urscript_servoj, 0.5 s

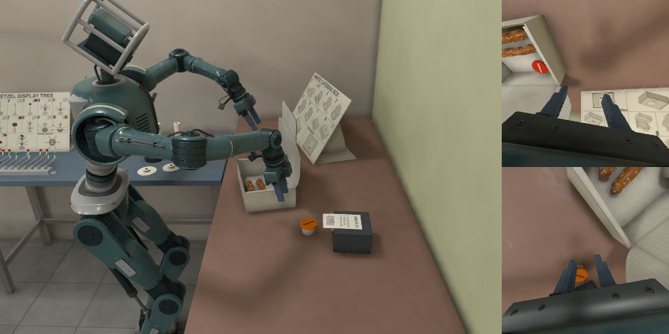R joints 96 36 -107 84 -90 66 -107, 568 -184 111, 19 6 -98, 40 91 14, 34. L joints 102 63 -105 114 -105 61 -140, 509 259 177, 46 -12 -88, 26 97 0, 63. Torso joints 388. Base. Camera 438 -1432 872, 2 88 -47, 100 -5 -4
servoj([1.6668, 0.6251, -1.8750, 1.4608, -1.5692, 1.1558, -1.8719]) # right
rq_move(177) # right
servoj([1.7808, 1.1081, -1.8355, 1.9833, -1.8282, 1.0668, -2.4432]) # left
rq_move(109) # left
set_torso([0.388])
set_base([0.000, 0.000, 0.0000])

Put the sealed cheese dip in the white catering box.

servoj([1.5699, 0.5300, -1.8829, 1.0480, -1.5012, 1.0995, -2.7027]) # right
servoj([1.7812, 1.1080, -1.8356, 1.9848, -1.8293, 1.0678, -2.4415]) # left
set_base([0.000, 0.000, 0.0005])
